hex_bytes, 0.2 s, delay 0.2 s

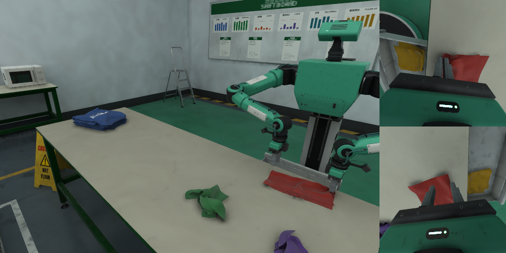R 444 582 971, 0 100 0, 70 0 72, 40. L 659 635 820, 0 100 0, -69 0 -73, 3. Base. Camera 1459, 0 37 93, 100 0 0

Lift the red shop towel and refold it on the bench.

800800800800800800A387FE7F87EC80A800803D51800800800
